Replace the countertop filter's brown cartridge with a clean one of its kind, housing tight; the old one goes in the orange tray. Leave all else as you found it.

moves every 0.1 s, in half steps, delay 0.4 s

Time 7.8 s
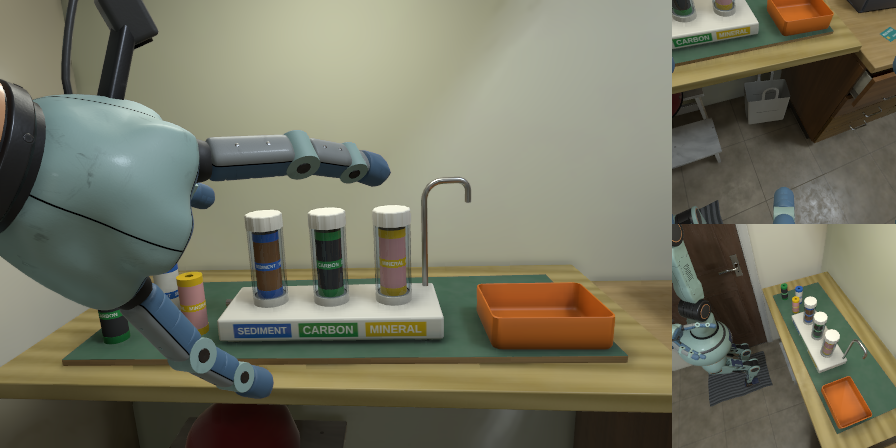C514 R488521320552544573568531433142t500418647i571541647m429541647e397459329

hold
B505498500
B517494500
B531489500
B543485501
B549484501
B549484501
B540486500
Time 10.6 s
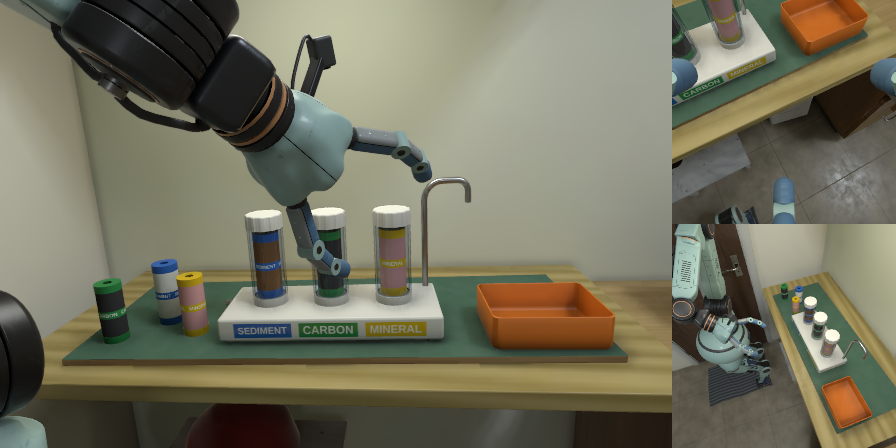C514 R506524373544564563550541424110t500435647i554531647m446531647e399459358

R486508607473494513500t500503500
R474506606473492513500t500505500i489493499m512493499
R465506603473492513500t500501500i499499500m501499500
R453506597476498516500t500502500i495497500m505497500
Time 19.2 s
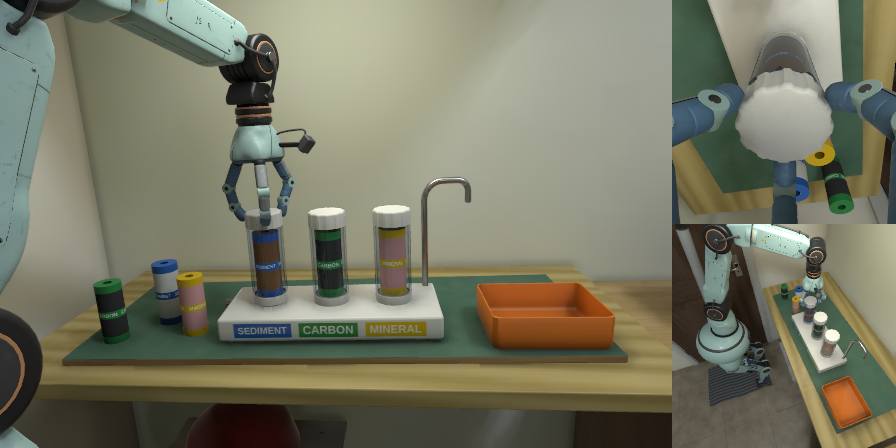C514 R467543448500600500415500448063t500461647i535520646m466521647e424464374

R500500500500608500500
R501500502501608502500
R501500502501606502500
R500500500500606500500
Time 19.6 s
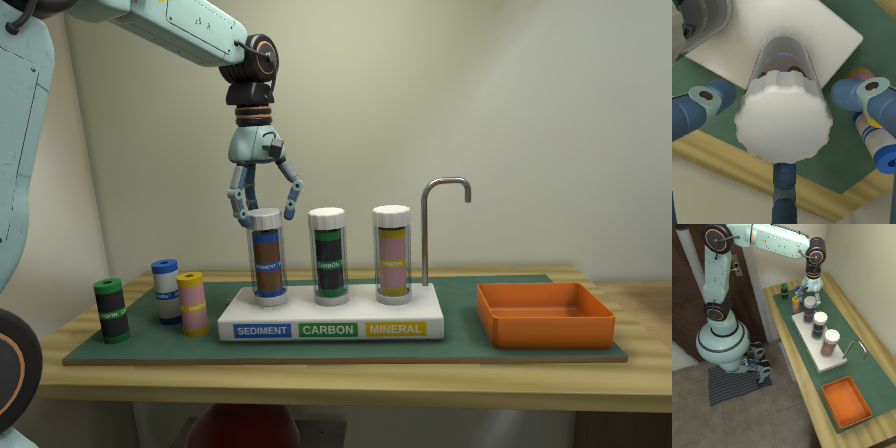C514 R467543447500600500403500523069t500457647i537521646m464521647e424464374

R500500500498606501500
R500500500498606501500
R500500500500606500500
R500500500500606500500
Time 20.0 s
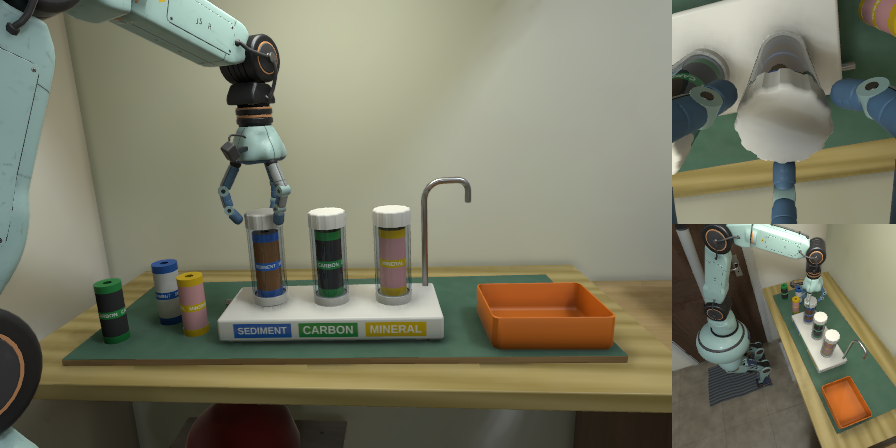C514 R467543448500600500449500586068t500457647i537521646m463521647e424464374

R500500500500608500500
R500500500500608500500
R500500500500604500500
R500500500500606500500
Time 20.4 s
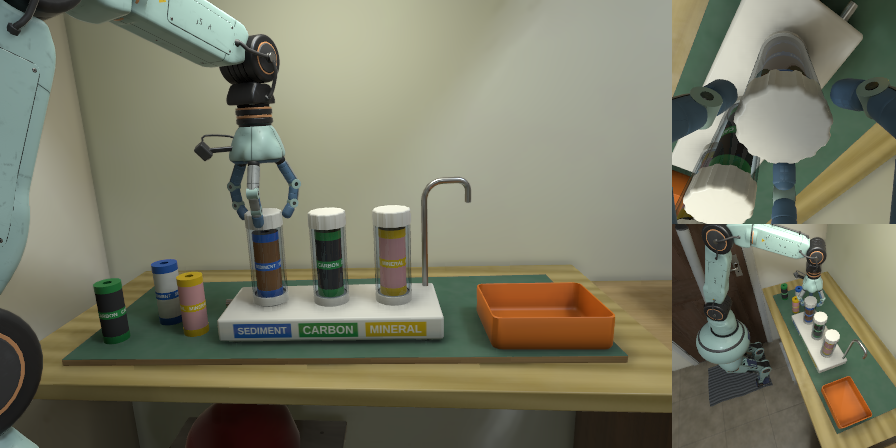C514 R467543448500600500525500597068t500457647i537521646m463521647e424464374

R500500500500608500500
R500500500500606500500
R500500500500606500500
R500500500500606500500
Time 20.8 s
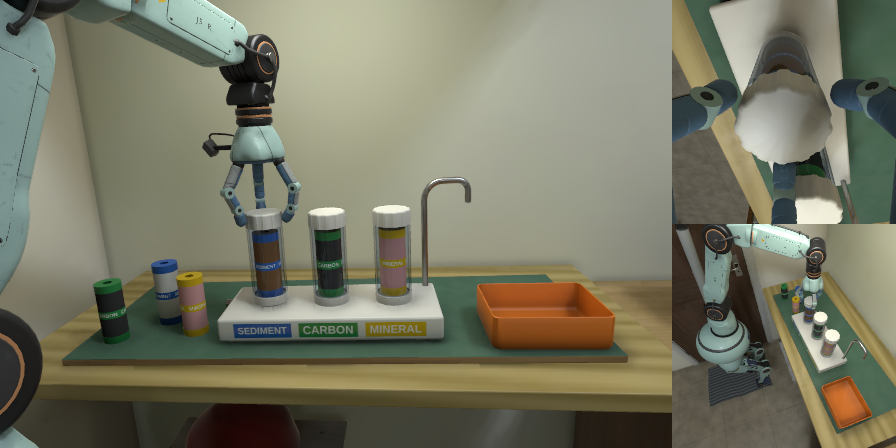C514 R467543448500600500587500550068t500457647i537521646m463521647e424464374

R500500500500606500500
R500500500500606500500
R500502500500606500500
R500502500500604500500
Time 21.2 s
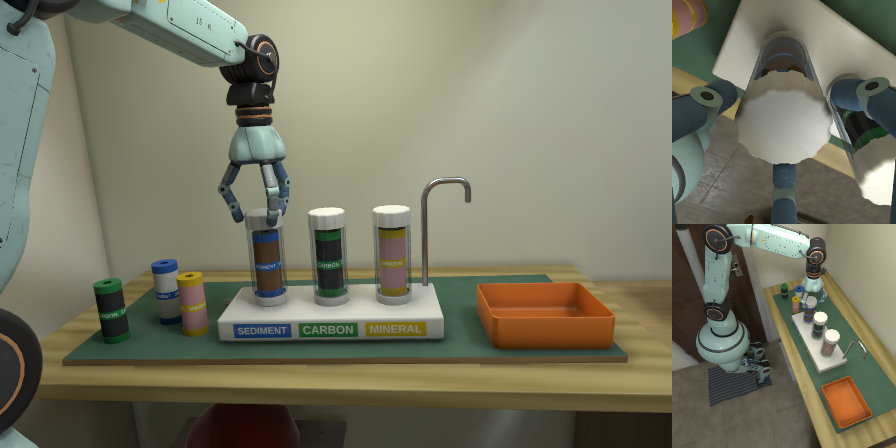C514 R467543448500600500596500472068t500457647i537521646m463521647e424464374

R500500500500606500500
R500500500500608500500
R500500500500606500500
R500500500500598500500
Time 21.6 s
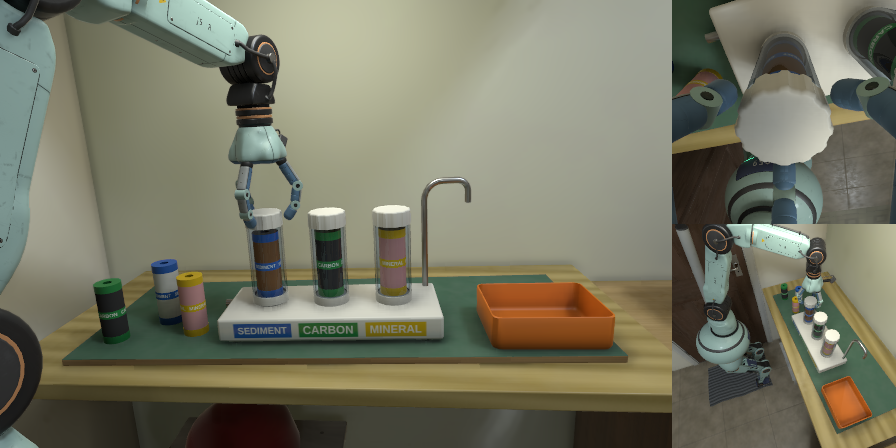C514 R467543448500600500548500412068t500457647i537521646m463521647e424464374

R500500500500562500500
R500500500500522500500
hold
hold
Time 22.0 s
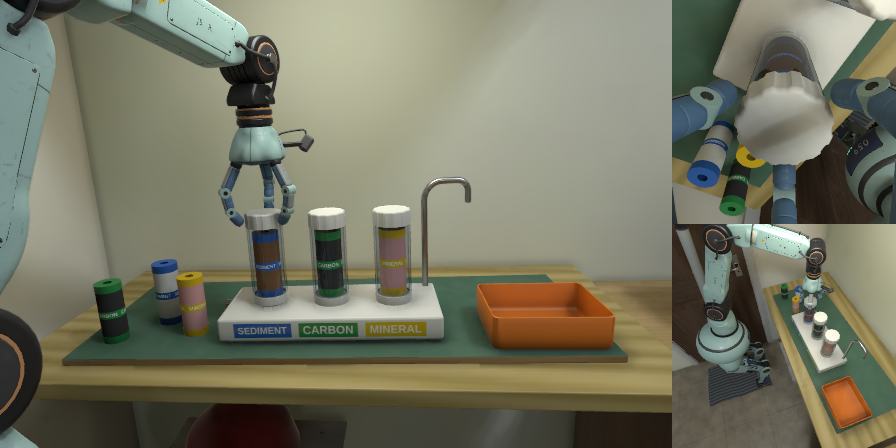C514 R467543448500600500467500406068t500457647i537521646m463521647e424464374

Rt500505500i496498500m504497500
hold
Rt500505500i496498500m504497500
R500500500500496500500t500505500i496498500m505498500
R500498500500478500500t500505500i496498500m505498500
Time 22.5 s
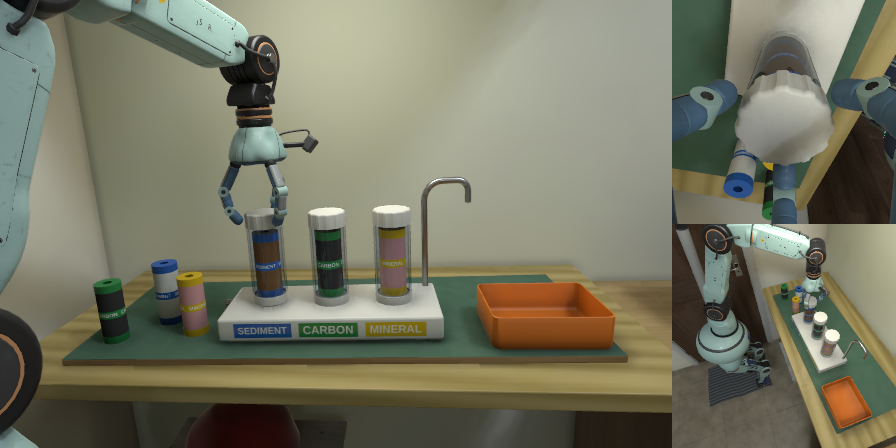C514 R467543448500600500463500407067t500458647i537521646m464521647e424464374

R500498500500454500500t500501500i496498500m501500500
R500498500500426500500t500507498i492495498m509495497
R499496498500402500500t500520493i476485490m526485489
R500496500500390500500t500532485i463478478m539478477
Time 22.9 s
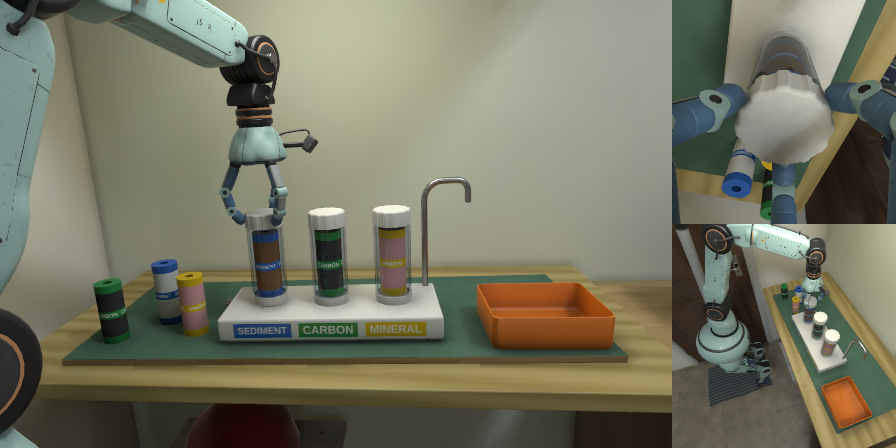C514 R467543448500600500470500405058t500464647i533519647m468518647e424464374

R500494500500390500500t500535484i460476475m541477474
R500494500500392500500t500534484
R500494500502390499500
R500494500502390499500
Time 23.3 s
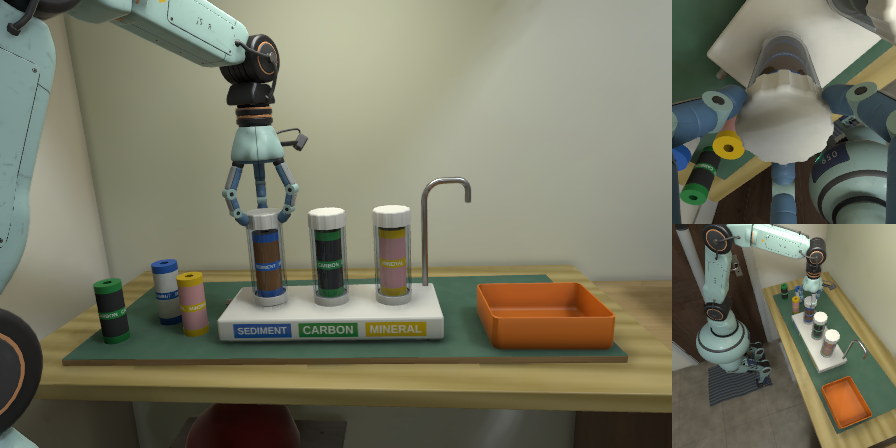C514 R467543448500600500536500407054t500465646i530518646m469517646e424464374

R502494499500388500500
R502494499500390500500
R500494500500392500500
R500494500500390500500
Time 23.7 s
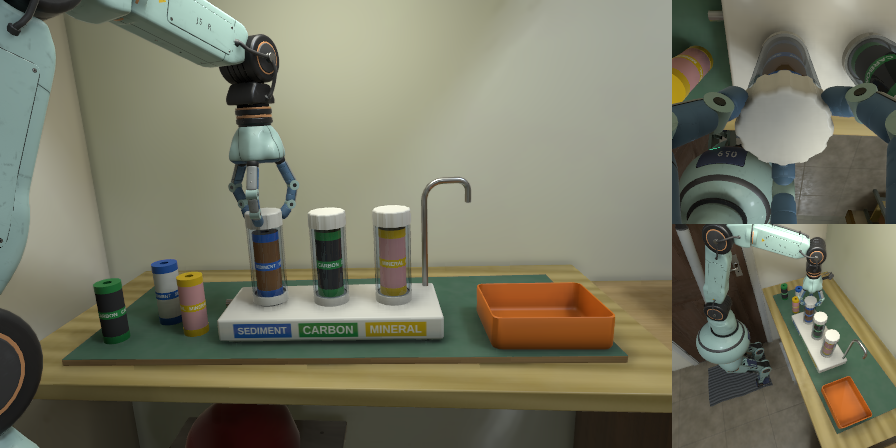C514 R467543448500600500592500462053t500466646i530518646m469517646e424464374

R502494499500390500500
R502494499501392502500
R500494500501392502500
R500494500500390500500
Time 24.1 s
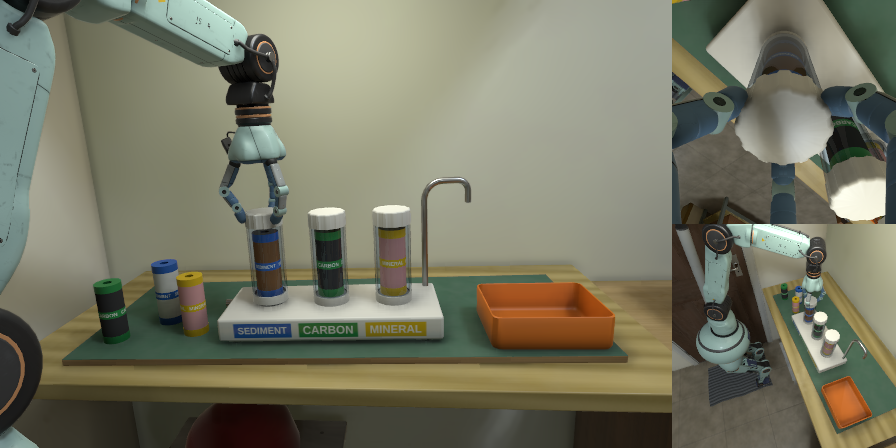C514 R467542448500600499590500543053t500466646i530518646m469517646e424464374

R500494500502388499500
R500494500500388500500
R500494500500388500500i462476475
R500494500500390500500
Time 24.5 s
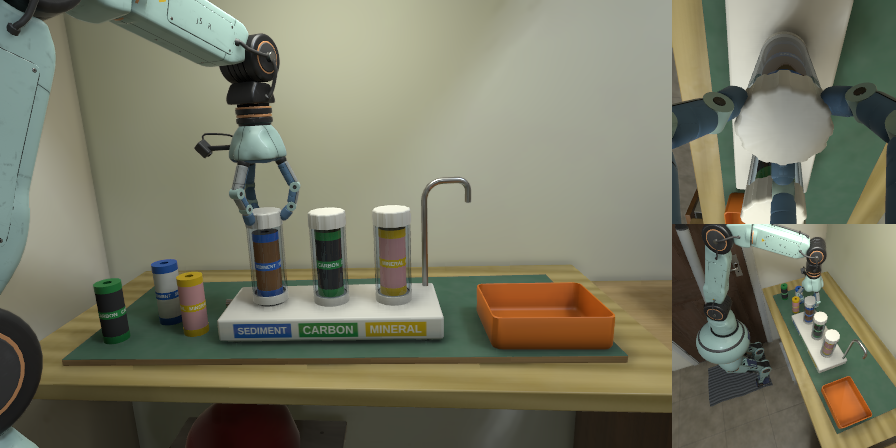C514 R467542448500600500522500598053t500466646i530518646m469517646e424464374

R500494500500390500500
R500494500500388500500
R500494500500390500500
R500494500500390500500
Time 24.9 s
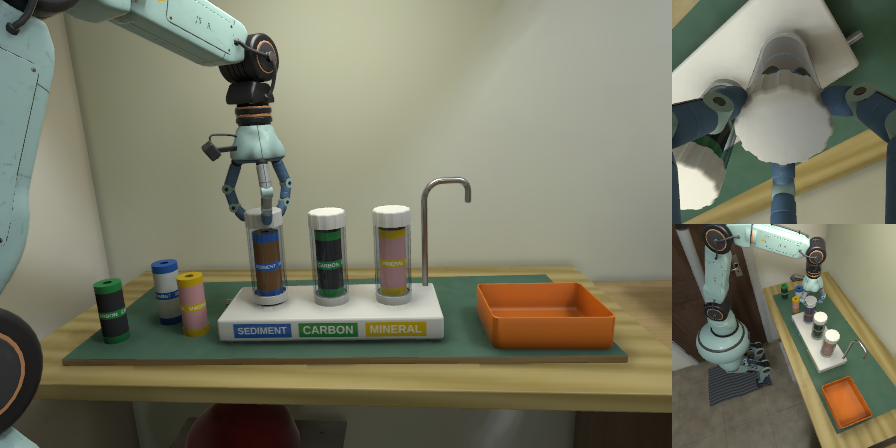C514 R467542448500600500452500587053t500466646i530518646m470517646e424464374

R500494500500390500500
R500494500500388500500
R500494500500390500500
R500494500500390500500
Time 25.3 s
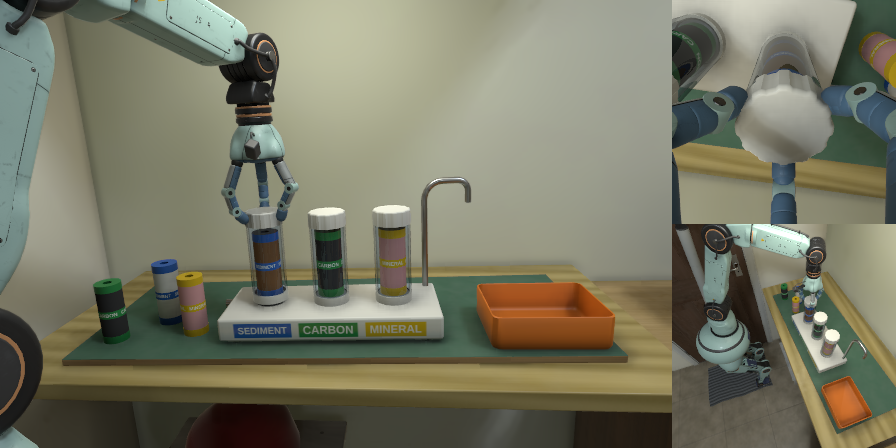C514 R467542448500600500403500524053t500466646i530518646m470517646e424464374

R500494500500396500500
R500494500500436500500i462475475
hold
hold
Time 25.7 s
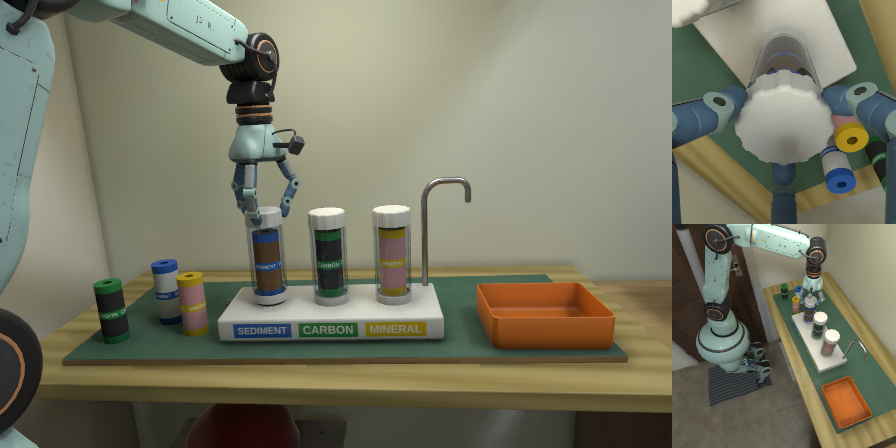C514 R467542448500600500417500444053t500466646i530518646m470517646e424464374

R500496500500500500500
hold
Rt500526490i470480484m532482484
R500498500t500509498i489492497m512493497
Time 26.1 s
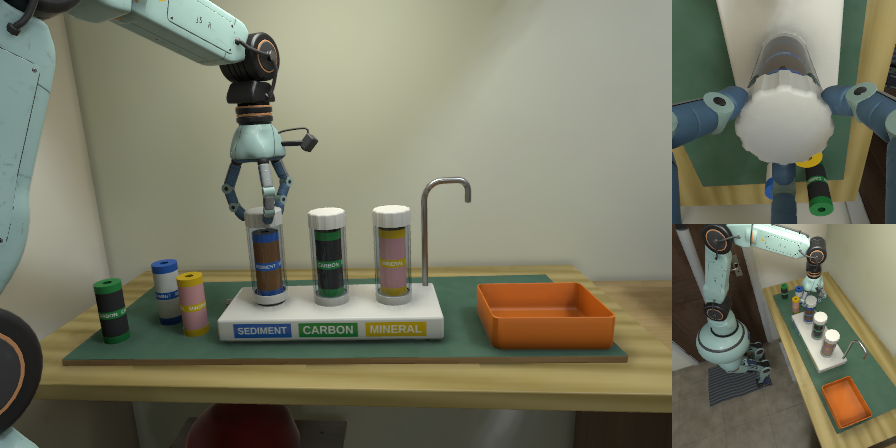C514 R467542448500600500436500423054t500465646i531518646m469518647e424464374

R500500500t500499500i501500500m499500500
Rt500497500i502501500m497501500
R500502500500506500500t500495500i504502500m496502500
R499502498500544500500t500494500i505503500m495503500
R499502498500584500500
R500500500500602500500i502501500
R500500500500606500500m499500500
R500500500500608500500
R500500500500606500500
